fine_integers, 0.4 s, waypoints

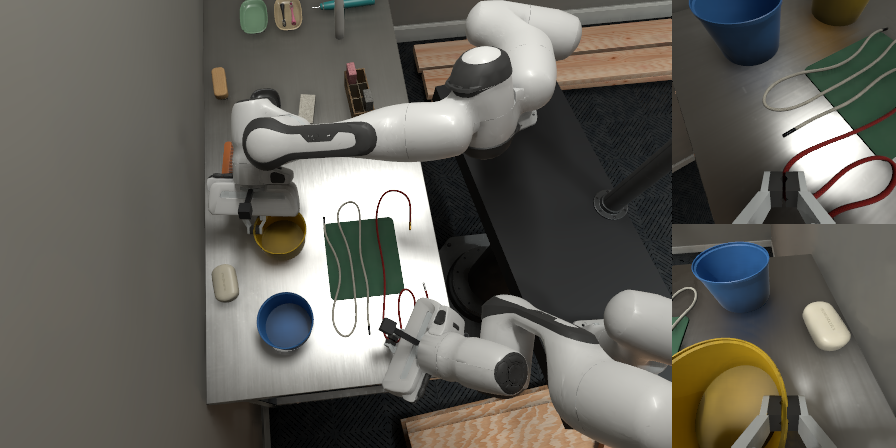R 762 -98 65, 21 75 -63, 96 -28 -1, 4. L 532 218 50, 53 -45 -72, -64 -76 0, 3. Camera 674 346 1087, -8 -37 -93, -97 25 -1
76221,-9807,6457,-19576,-14591,-9291,400,53245,21757,4955,25322,-9236,10200,274

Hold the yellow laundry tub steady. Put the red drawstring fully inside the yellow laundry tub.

76220,-9812,6390,-19588,-14663,-9353,43,53195,21677,20104,25770,-8130,10775,5
